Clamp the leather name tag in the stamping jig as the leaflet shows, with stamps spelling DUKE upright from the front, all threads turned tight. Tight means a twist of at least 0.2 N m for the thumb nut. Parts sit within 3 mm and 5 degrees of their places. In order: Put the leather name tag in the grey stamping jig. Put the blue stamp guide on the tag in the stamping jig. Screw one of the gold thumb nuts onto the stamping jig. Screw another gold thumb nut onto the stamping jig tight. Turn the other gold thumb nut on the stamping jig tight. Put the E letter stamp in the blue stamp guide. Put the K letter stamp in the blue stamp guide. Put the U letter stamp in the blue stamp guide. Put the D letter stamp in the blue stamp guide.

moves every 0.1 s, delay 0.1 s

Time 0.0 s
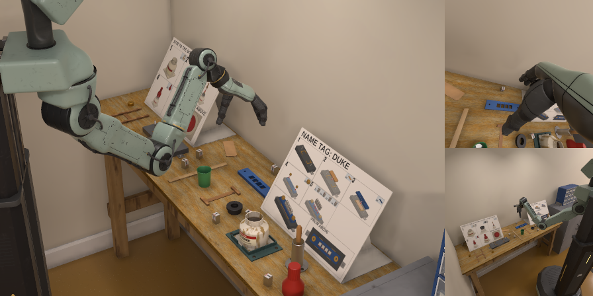C530 R520774771500600500599500515115t519487648i527625649m505626650r484626645e453773709

hold
Rm500498500
Ri497500500m500477498r500488501
Ri495500500m501448482r500451492
Ri493500499m502435455r502430465
Rm502452449r503439438
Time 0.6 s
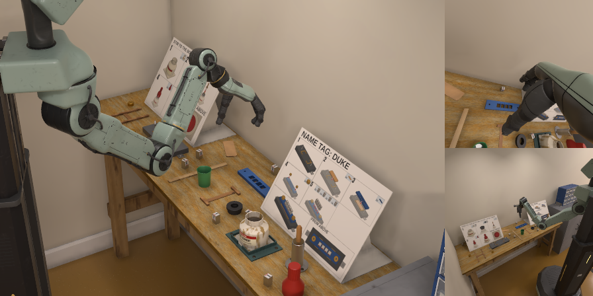C530 R520774771500600500599500515099t519487648i524624649m506586640r483593643e453773709

Rm502479463r504471444
Rm501495485
Rm501498492
Rm500500495
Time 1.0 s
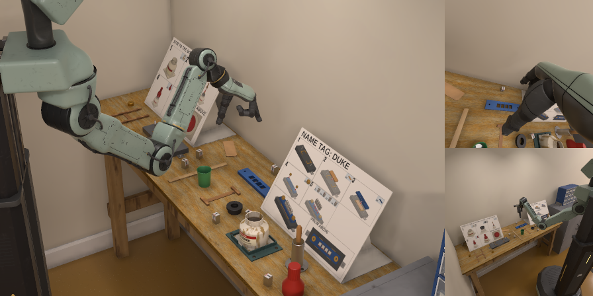C530 R520774771500600500599500515080t520487647i520621650m508552594r487548581e453773709

R501500499m500500496r500500499
hold
B500500501
B500500503
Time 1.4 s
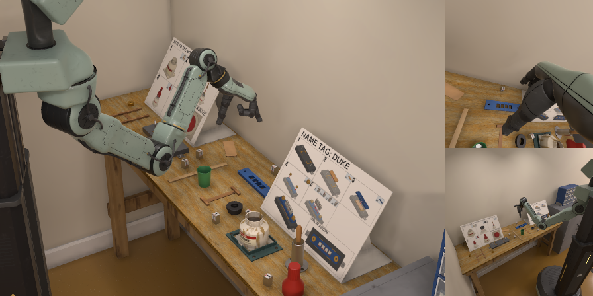C530 R520774771500600500599500515080t520487647i520621650m508552590r487548580e453773709

R501500499 B500500504
R501500498500501500500 B500500504
R502500497 B500500504
R503500496 B500500505
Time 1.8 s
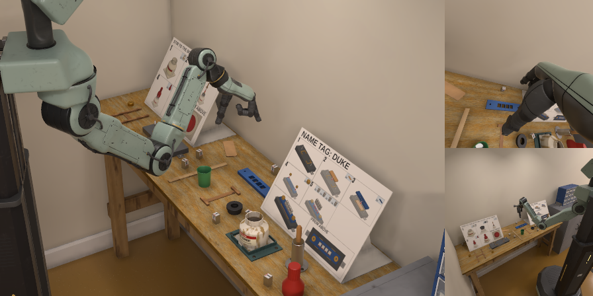C530 R519774772500600500599500515080t520487647i520621650m508552590r487548580e453773709

R504500496500501500500 B500500505
R505500496 B500500506
R505499495500501500500 B500500507
R505499495500501500500 B500500508
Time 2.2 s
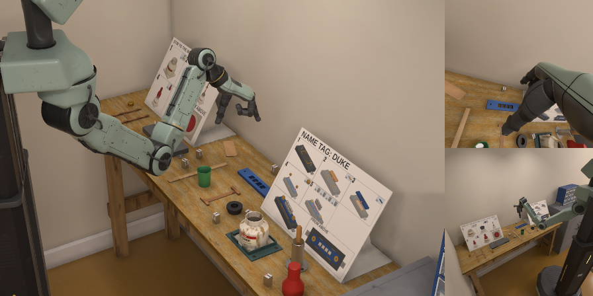C530 R519774772500600500599500516080t520487647i520621650m508552590r487548580e453773709

R505500494500501500500 B500500508
R506500493500502500500 B500500508
R507500492 B500500509
R507500492500502500500 B500500510
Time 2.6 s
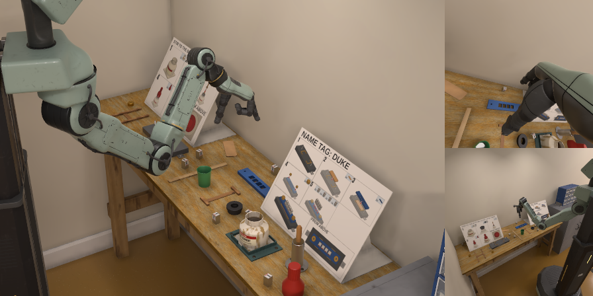C530 R518774772500600500599500516080t520487647i520621650m508552590r487548580e452773710

R508500492 B500500511
R508500492500502500500 B500500511
R509500491500502500500 B500500512
R510500489500502500500 B500500512
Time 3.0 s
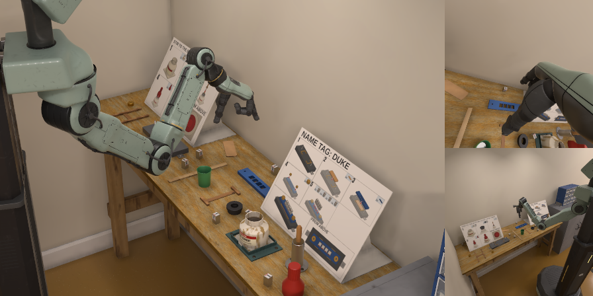C530 R517774773500600500599500517080t520487647i520621650m508552590r487548580e452774710

R510500489500502500500 B500500513
R510500489500503500500 B500500514
R510500489500503500500 B500500514
R512500488500503500500 B500500514
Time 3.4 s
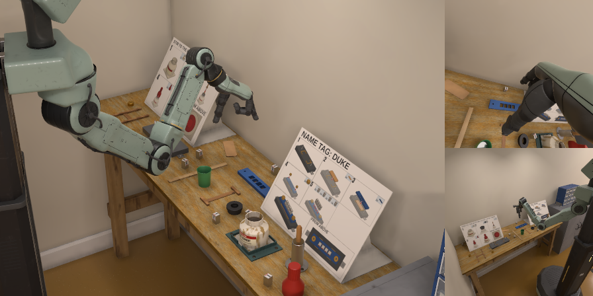C530 R517774774500600500599500517080t520487647i520621650m508552590r487548580e452774711

R513500487499503500500 B500500515
R513500487499503500500 B500500516
R512500487500503499500 B500500516
R512500486500503499500 B500500517
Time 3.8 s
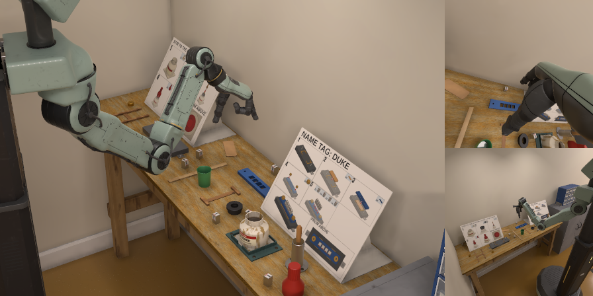C530 R517774774500600500599500517080t520487647i520621650m508552590r487548580e452774712

R514499485500503500500 B500500518
R515499485500503500500 B500500518
R515500485500503500500 B500500518
R516500484500504500500 B500500518
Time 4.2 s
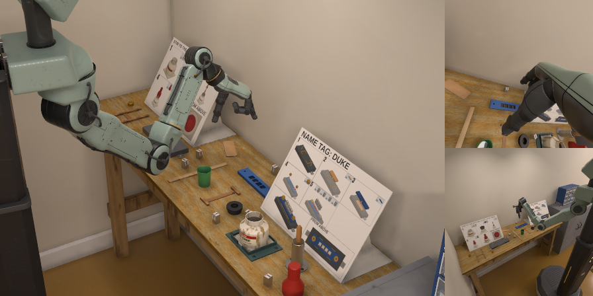C530 R516774775500600500598500518080t520487647i520621650m508552590r487548580e451775712

R516500484500504500500 B500500519
R516500483500504500500 B500500520
R516500483500504500500 B500500520
R517500483500504500500 B500500520
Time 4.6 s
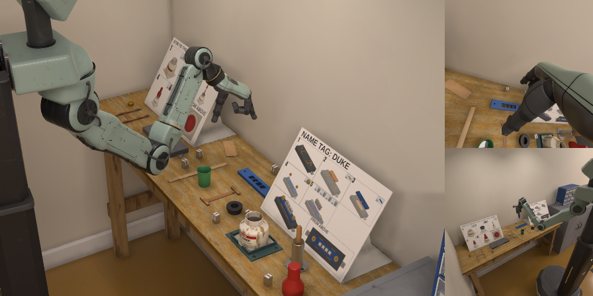C530 R516774775500600500598500518080t520487647i520621650m508552590r487548580e451775713

R517500482499504500500 B500500520
R517500482499504499500 B500500521
R518499482500504499500 B500500522
R518499482500504500500 B500500522
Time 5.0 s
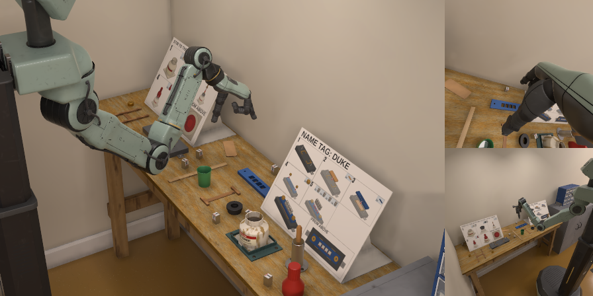C530 R515774775500600500598500518080t520487647i520621650m508552590r487548580e450775713

R518500481500504500500 B500500522
R519500480500504500500 B500500522
R519500480500505500500 B500500522
R519500480500505500500 B500500523
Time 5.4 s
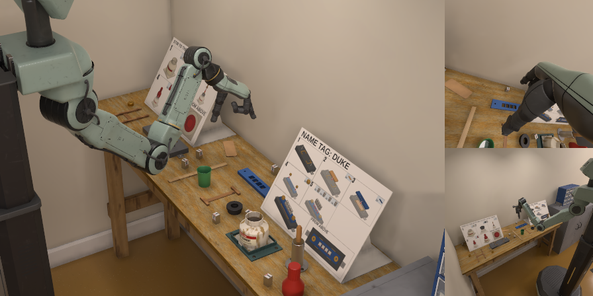C530 R515774775500600500598500519080t520487647i520621650m508552590r487548580e450775714

R519500481500504500500 B500500524
R520500480500504500500 B500500524
R520500479499505500500 B500500523
R520500479499505500500 B500500523
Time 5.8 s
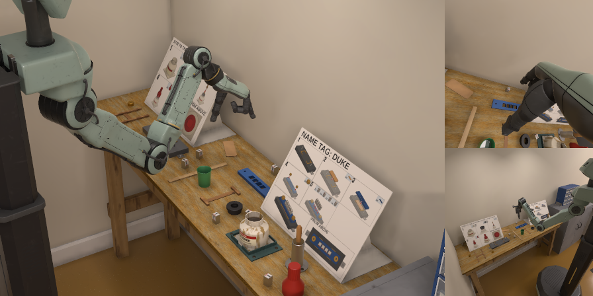C530 R515774776499600500598500519080t520487647i520621650m508552590r487548580e449776715

R521500479500505499500 B500500524
R521500480500505499500 B500500525
R520500479500505500500 B500500525
R521500479500505500500 B500500524
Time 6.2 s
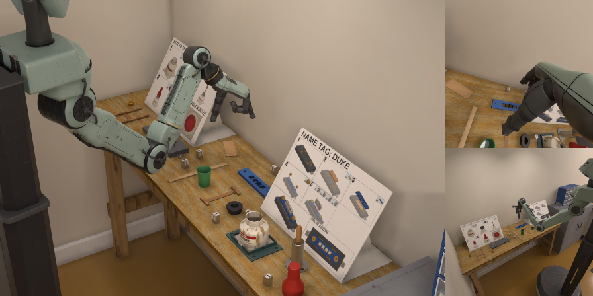C530 R514774776500600500598500519080t520487647i520621650m508552590r487548580e449776715

R522500478500505500500 B500500524
R521500478500505500500 B500500525
R521500478500504500500 B500500525
R521500479499504499500 B500500525
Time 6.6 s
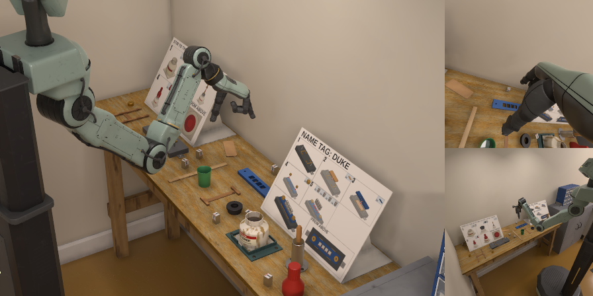C530 R514774776499600501598500519080t520487647i520621650m508552590r487548580e448776716

R521500478499505499500 B500500525
R522500478500506500500 B500500525
R522500478500505500500 B500500525
R522500478500505500500 B500500525
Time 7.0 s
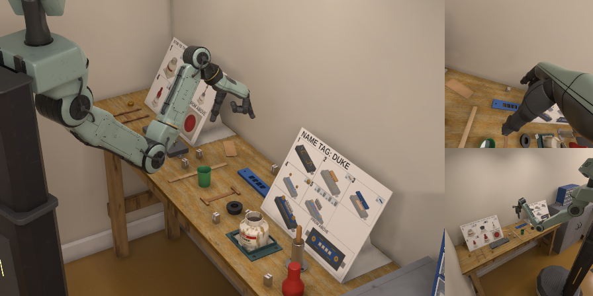C530 R514774776500600500598500519080t520487647i520621650m508552590r487548580e447776717

R521500478500505500500 B500500525
R522499478500505500500 B500500525
R522499478500505499500 B500500525
R521500478500505499500 B500500524
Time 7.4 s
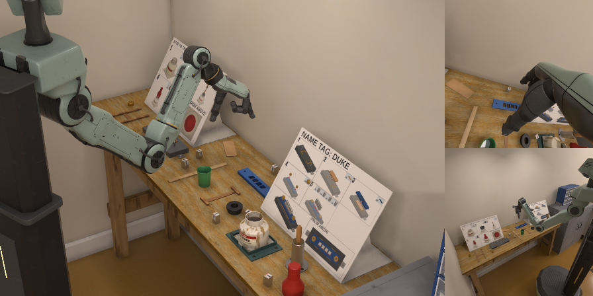C530 R514774776500600500598500519080t520487647i520621650m508552590r487548580e447776717

R521500478499505500500 B500500524
R522500478499505500500 B500500525
R521500479500505500500 B500500525
R521500479500505500500 B500500524
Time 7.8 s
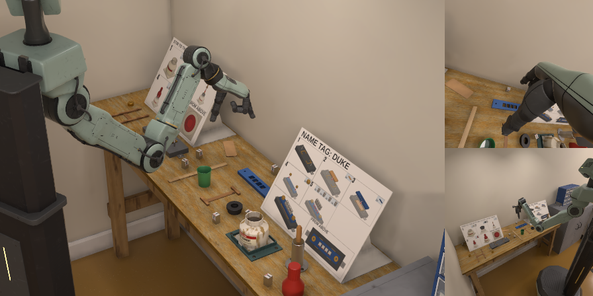C530 R514774776500600500598500519080t520487647i520621650m508552590r487548580e446776717

R522500478500505499500 B500500524
R521500478500505499500 B500500524
R520500479500505500500 B500500523
R521500479500505500500 B500500523
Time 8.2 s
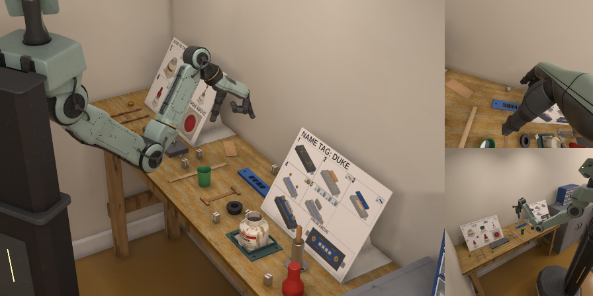C530 R514774776500600500598500519080t520487647i520621650m508552590r487548580e446776718

R521500479500505500500 B500500523
R520500480499504500500 B500500523
R519499480499504500500 B500500523
R519499480500505499500 B500500523
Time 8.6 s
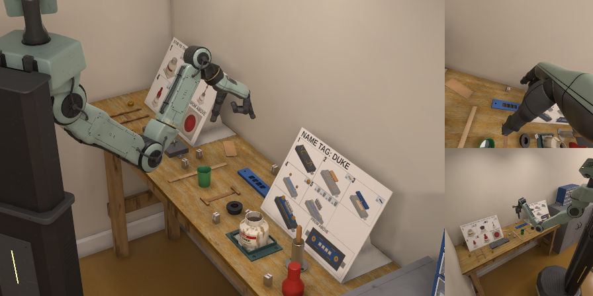C530 R514774776499600500598501519080t520487647i520621650m508552590r487548580e445775718

R520500480500505499500 B500500522
R520500480500505500500 B500500521
R519500481500504500500 B500500521
R519500481500504500500 B500500521
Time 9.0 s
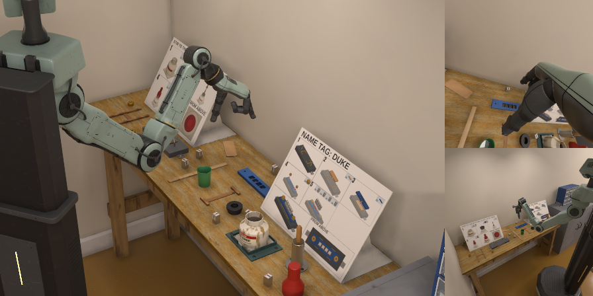C530 R515774776500600500598500519080t520487647i520621650m508552590r487548580e445775718

R518500481500504500500 B500500521
R518499482500504500500 B500500520
R518500482500505499500 B500500520
R518500482500505499500 B500500519
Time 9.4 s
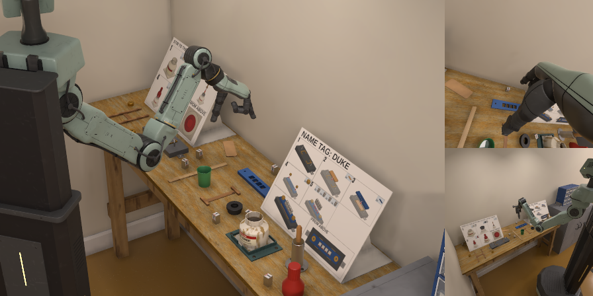C530 R515774776500600500598500519080t520487647i520621650m508552590r487548580e444775718

R517500482500504500500 B500500519
R517499483499504500500 B500500519
R516500484499504500500 B500500518
R516500483500503500500 B500500517
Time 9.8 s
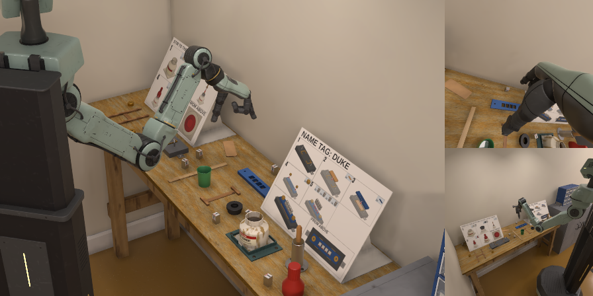C530 R515774775500600500598500518080t520487647i520621650m508552590r487548580e444775718

R516500483500503500500 B500500517
R515500484500504500500 B500500517
R514500486500504499500 B500500516
R514500486500503499500 B500500515
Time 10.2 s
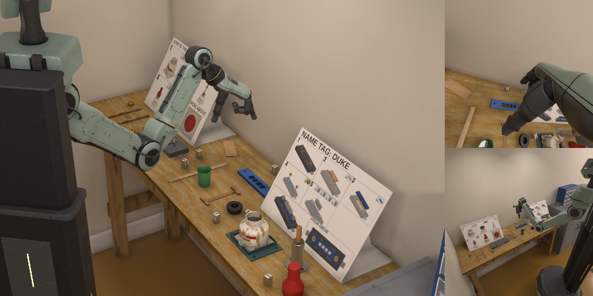C530 R516774775500600500598500518080t520487647i520621650m508552590r487548580e444774718

R514500486500503500500 B500500515
R513500486500503500500 B500500515
R512500487500503500500 B500500514
R513500487500503500500 B500500513
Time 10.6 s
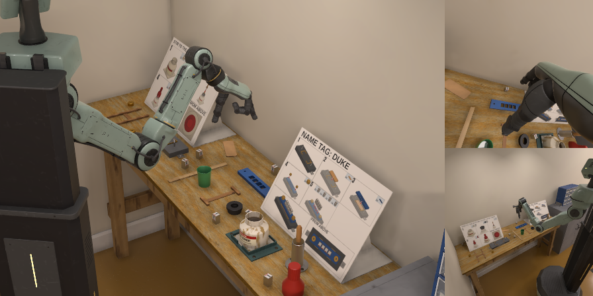C530 R516774774500600500598500518080t520487647i520621650m508552590r487548580e443774718

R513499487500503500500 B500500513
R511499488500503500500 B500500512
R510500489 B500500512
R510500489500502499500 B500500511
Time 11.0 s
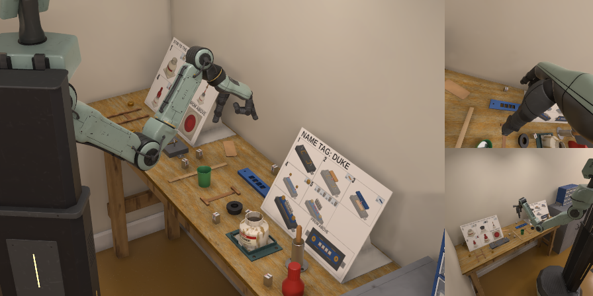C530 R517774774499600500598500518080t520487647i520621650m508552590r487548580e443774718

R510500489500503499500 B500500510
R510500490500503500500 B500500510
R509500491 B500500509
R508500491499502500500 B500500508
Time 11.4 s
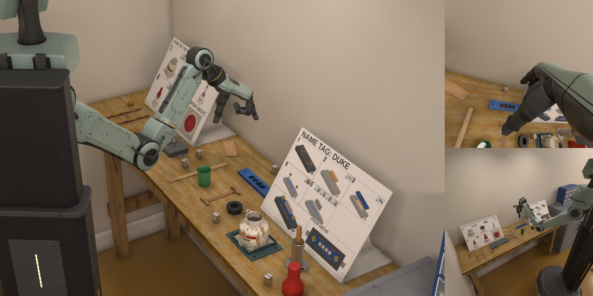C530 R517774774500600501599500517080t520487647i520621650m508552590r487548580e443774718

R508500491 B500500508
R507500493500502500500 B500500508
R506500494 B500500507
R506500493500501500500 B500500506
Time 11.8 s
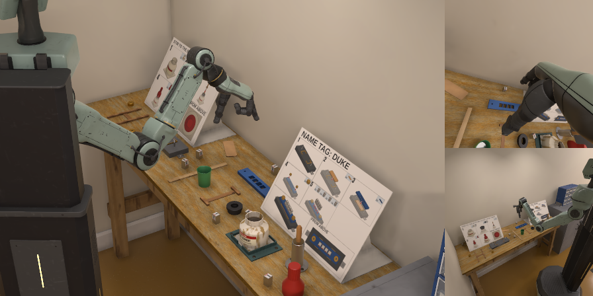C530 R517774773500600500599500516080t520487647i520621650m508552590r487548580e443773718

R506500493500501500500 B500500505
R505500495500502500500 B500500504
R505500496 B500500504
R504499496 B500500503
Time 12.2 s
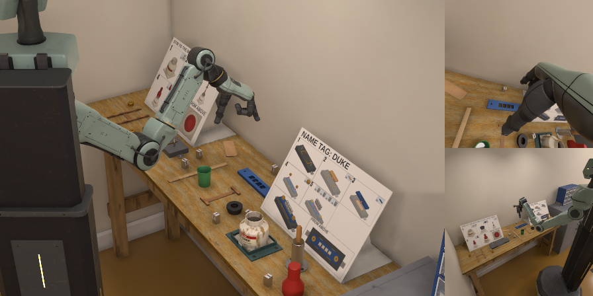C530 R518774772500600500599500516080t520487647i520621650m508552590r487548580e443773717

R503499496 B500500502
R502500497500501500500 B500500502
R502500498
R502500498
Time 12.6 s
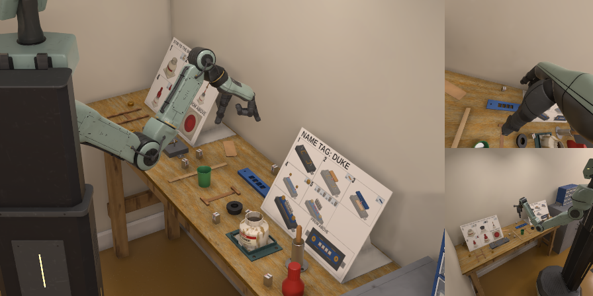C530 R519774772500600500599500516080t520487647i520621650m508552590r487548580e443773717

R502500498
R501500498
hold
hold
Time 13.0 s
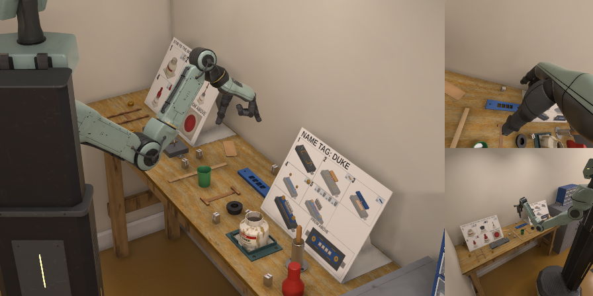C530 R519774771500600500599500516080t520487647i520621650m508552590r487548580e444773717

R499497504
R499494510
R498490520
R497488530
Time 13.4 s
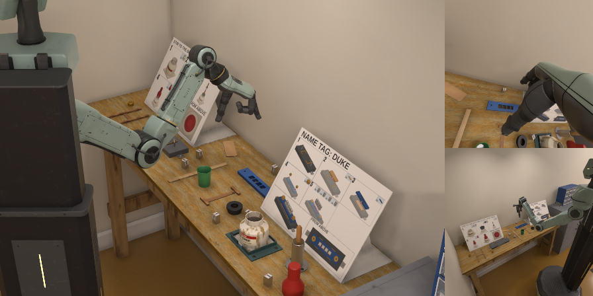C530 R519772776500600500599500516080t520487647i520621650m508552590r487548580e444770720

R496491539500501500500
R496496544
R496500542
R496502535
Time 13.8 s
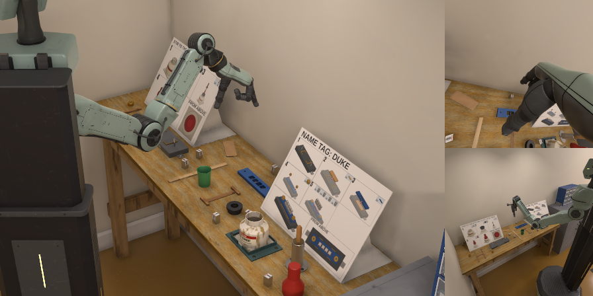C530 R517770794499600499599501515081t520487647i520621650m508552590r487548580e444761730

R497503524
R498502515501501499500
R499501507
hold
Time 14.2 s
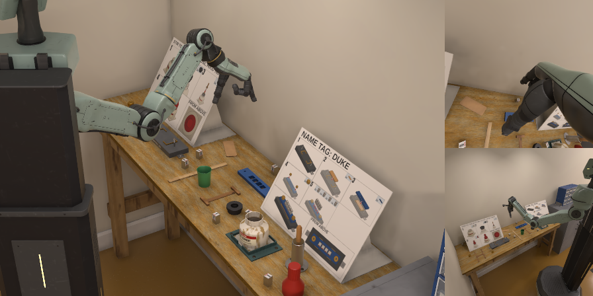C530 R516771801499600499599501514081t520487647i520621650m508552590r487548580e443758734

hold
hold
R500500499
R500500498 B501500500
